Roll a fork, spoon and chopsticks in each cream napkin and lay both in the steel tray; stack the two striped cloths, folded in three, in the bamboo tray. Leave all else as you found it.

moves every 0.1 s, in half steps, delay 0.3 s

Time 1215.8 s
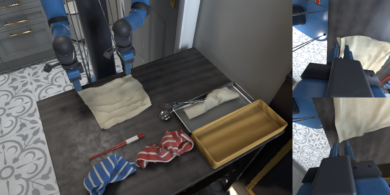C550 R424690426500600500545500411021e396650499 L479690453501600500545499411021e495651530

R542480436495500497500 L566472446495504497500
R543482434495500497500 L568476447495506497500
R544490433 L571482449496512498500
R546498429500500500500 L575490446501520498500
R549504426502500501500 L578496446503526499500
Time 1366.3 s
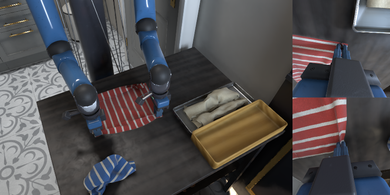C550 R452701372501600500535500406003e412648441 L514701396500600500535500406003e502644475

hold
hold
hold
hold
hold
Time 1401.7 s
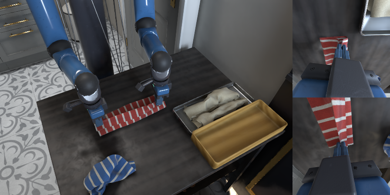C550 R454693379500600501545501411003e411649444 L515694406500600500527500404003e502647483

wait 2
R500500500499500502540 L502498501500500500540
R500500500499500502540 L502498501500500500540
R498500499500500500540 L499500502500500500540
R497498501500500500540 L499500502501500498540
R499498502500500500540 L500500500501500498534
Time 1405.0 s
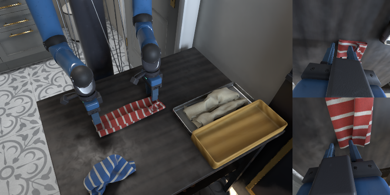C550 R448698388503600494545493411045e402651458 L508698419503600494545493411041e498651501

L500500500
R500500500500500500497 L500498500500500500497
hold
R500500500500500500497 L500500500
R500500500 L500504500
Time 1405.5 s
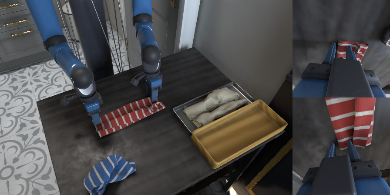C550 R448699388503600494545493411039e402651458 L508699419503600494545493411035e498651501

R500502500 L500506500
L500506500
R500502500 L500508500
L500508500
R500500500500500500497 L500508500500500500497
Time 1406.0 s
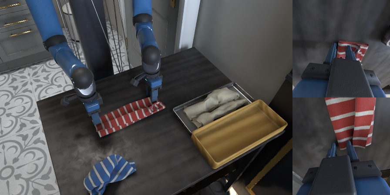C550 R448699388503600494545493411033e402651458 L508700419503600494545493411032e498651501

hold
hold
R501502498500500500497
L501506498498500499497
R501502498500500500497
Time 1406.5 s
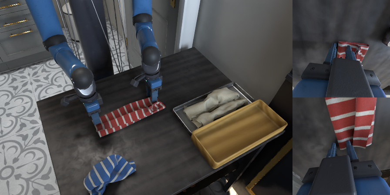C550 R448700388503600494545493411032e402651458 L508700419503600494545493411032e498651501

L501506498499500502497
R500500500500500500497
R500500500 L503508499500500500497
R500502500500500500497
L500508500500500500497
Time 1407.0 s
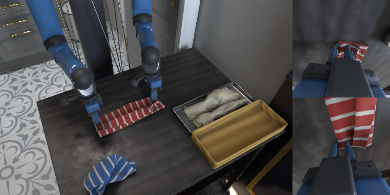C550 R448700388503600494545493411024e402651458 L508701419503600494545493411024e498651501

R503502499
R503502499500500500497 L501508503500500500497
R501504498
L499508502502500501497
hold
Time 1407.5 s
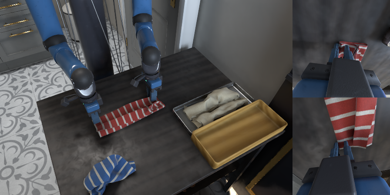C550 R448700388503600494545493411018e402651458 L508701419503600493545493411020e498651501

R500504500500500500497 L500508500502500501497
hold
R500504500500500500497 L499508502501500503497
hold
R500504500502500501497 L501510503502500501497
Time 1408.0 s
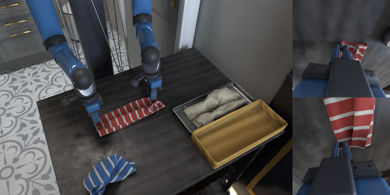C550 R448700388504600494545493411013e402651458 L509700419503600493545492411013e498651501

hold
R500504500500500500497 L500510504502500501497
L501508503
hold
hold
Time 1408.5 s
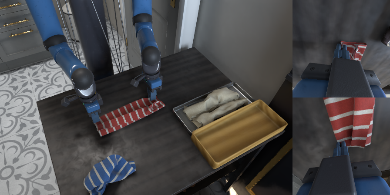C550 R448700388504600494545493411004e402651458 L509700418503600493545492411006e498651501

hold
L499510502500500500507
hold
hold
hold
hold
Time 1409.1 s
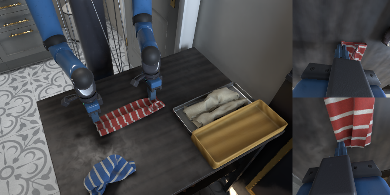C550 R448700388504600493545492411000e402651458 L508700419503600493545492411003e498651502

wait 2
R500496500
R498492499502500501500
R498488499
R500486500502500501519
R504488500
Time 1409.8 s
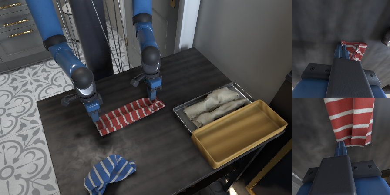C550 R448700388504600494545493411000e402651458 L508700419503600493545492411003e498651502

R507492499499500502538
R506496501
R506498501
R504498500
hold
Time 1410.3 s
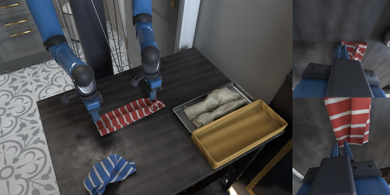C550 R449697388503600494545493411024e403651457 L508700419503600493545492411003e498651502

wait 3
R501500498
R504502497
hold
hold
R500500500
hold
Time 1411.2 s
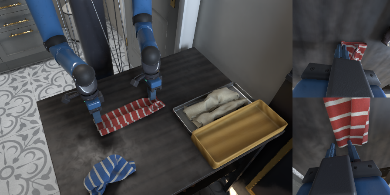C550 R450697388503600494545493411038e403651457 L508700419503600493545492411003e498651502

hold
R501504498503500499500
R501506498503500499497
R501506498502500501500
R500506500502500501500
R500508500
R501508498
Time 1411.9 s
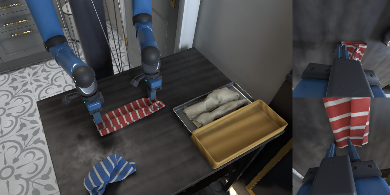C550 R450698388503600495545494411038e403651456 L508700419503600493545492411003e498651502

hold
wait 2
R502502501
R502504501
R500506500
hold
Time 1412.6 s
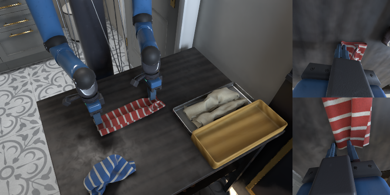C550 R450699388503600496545495411035e404651456 L508700419503600493545492411003e498651502

R501504498
R501504498
R501504498500500500497
hold
hold
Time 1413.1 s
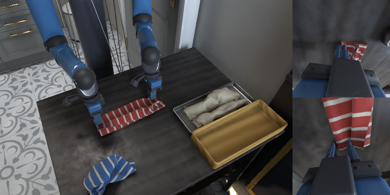C550 R450700388502600496545495411035e403651456 L508700419503600493545492411003e498651502

hold
R500502500500500500497
R500504500
R500506500502500501497
R500508500
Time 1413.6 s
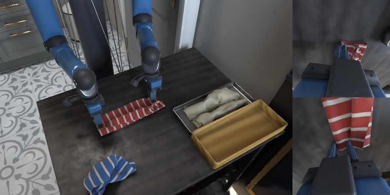C550 R450700388503600495545495411032e403651456 L508700419503600493545492411003e498651502

hold
hold
R500508500502500501497
hold
R499506502502500501497
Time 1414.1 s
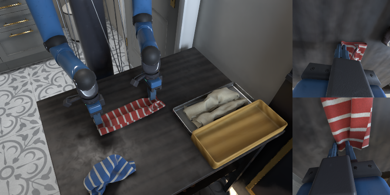C550 R450701388503600495545495411027e403651456 L508700419503600492545492411003e498651502

R499508502
hold
hold
R500508500502500501497
hold
R499508502502500501497
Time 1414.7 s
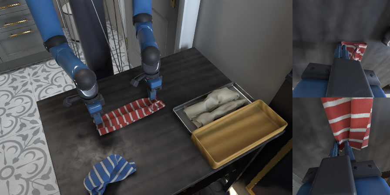C550 R450701388503600495545494411022e403651456 L508700419503600493545492411003e498651502

hold
R499506502503500499497
hold
R497508501
R501500498500500500500 L501500498500500500500
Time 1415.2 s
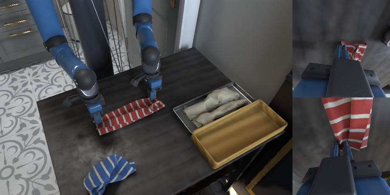C550 R450700388503600495545494411014e403651456 L508700419503600493545492411003e498651502

hold
hold
hold
hold
R500502500500500500497
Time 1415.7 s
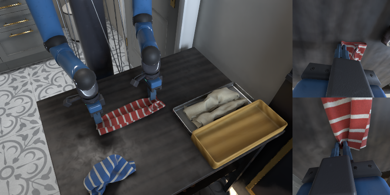C550 R450700388503600495545494411014e403651456 L509700418503600493545492411003e498651502

L500502500
hold
hold
R500502500500500500497
hold
hold
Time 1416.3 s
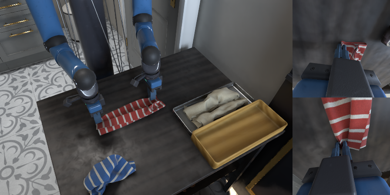C550 R450700388503600495545494411012e403651456 L509700418503600492545492411003e498651502

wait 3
R500492500 L500492500
R500484500498500499500 L500482500498500499500
R501478498496500498500 L501478498
R500478500496500498500 L501480498498500499500
R500478500496500498500 L501478498496500498500
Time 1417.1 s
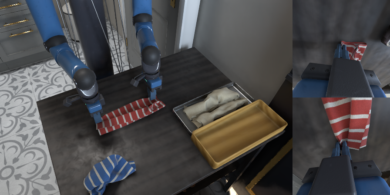C550 R450700388503600495545494411010e403651456 L508700419503600493545492411003e498651502

R500478500496500498500 L501478498
R501476498496500500500 L501476498496500498500
R503472495494500499500 L503472495496500495500
R505466489491500495500 L505466491494500495500
R507458486488500494500 L507458486489500495500
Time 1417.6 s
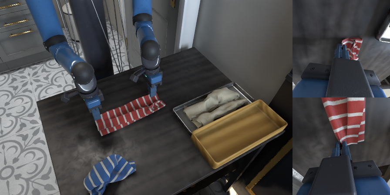C550 R450694388505599491545490411010e403651457 L509694418505599490545489411003e498651502

R509454482486500493500 L509454482486500493500
R512450481486500493500 L510450480486500493500
R512448481486500493500 L511448479486500493500
R510450480484500492500 L511450479484500492500
R511450479484500492500 L512450477484500492500
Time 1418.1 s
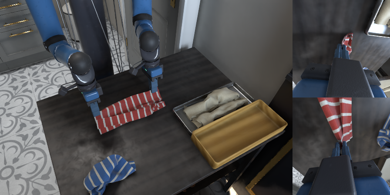C550 R452684385509598482544480413010e403651457 L510684415510598482544479413003e498651502

R512448477484500492500 L513446475484500492500
R514446473484500492500 L514444471484500492500
R515444470482500491500 L515444470482500491500
R517442466482500491500 L517444466482500491500
R517442466482500491500 L518442464482500491500
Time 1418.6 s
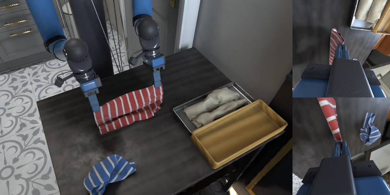C550 R455669379516593468542464417010e404651456 L513669409516593468542464417003e498651499

R518440464482500491500 L518440464480500490500
R518440464482500491500 L517440466480500490500
R516444468482500491500 L515446470482500491500
R514454473484500492500 L514452471486500493500
R510468480489500495500 L510468480489500495500
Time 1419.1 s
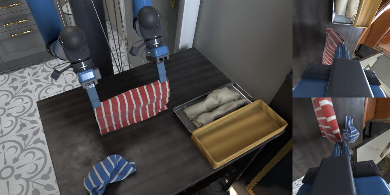C550 R460653370524585453538447425009e408650450 L518653400524585452538447425003e499650493

R505482489495500497500 L505482489
L502492496
hold
hold
hold
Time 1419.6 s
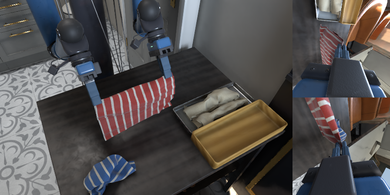C550 R463643363529577443535436431009e411650446 L521643393529577443535436431003e499649488

hold
hold
R499498502
hold
hold
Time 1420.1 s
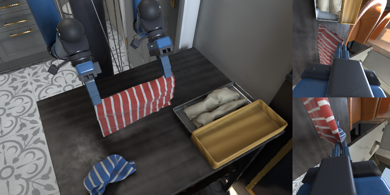C550 R463643363529577443535436432009e411650446 L521642393529577443535436431003e499649487

hold
hold
hold
hold
hold
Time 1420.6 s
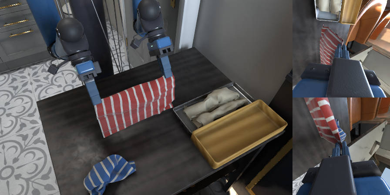C550 R463642364529577443535436432009e411650446 L521642393529577443535436431003e499649487

hold
hold
hold
hold
hold
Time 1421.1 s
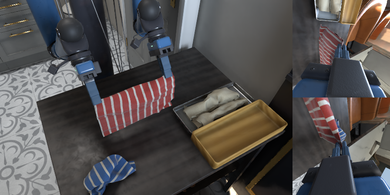C550 R463642364529577443535436431009e411650446 L521642393529577443535436431003e499649487

hold
hold
B502505506
B505517520
B509532535
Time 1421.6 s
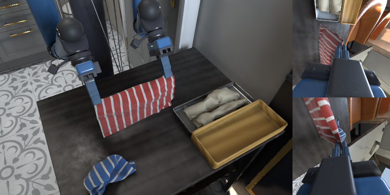C550 R463642364529577443535436432009e411650446 L521642393529577443535436431003e499649487

B511540544
B510538541
B507526528
hold
hold
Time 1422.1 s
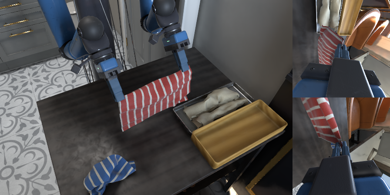C550 R486643368535577446541436435009e428650446 L542642403534577446541436435003e512649495

L479494492501498496500
L492498497
R510500502
hold
hold
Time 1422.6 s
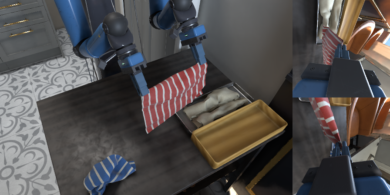C550 R499642372537577448544436437009e437650447 L553642410537577448544436437003e519649500

hold
hold
hold
B500500500
hold
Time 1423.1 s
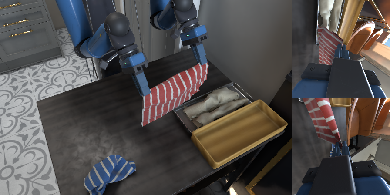C550 R501642373537577448544436437009e437650447 L555643411537577448544436437003e519649501

hold
hold
hold
hold
hold
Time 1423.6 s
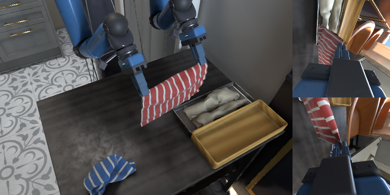C550 R501642373537577448544436437009e437650447 L555643410537577448544436437003e519649501

hold
hold
hold
hold
hold
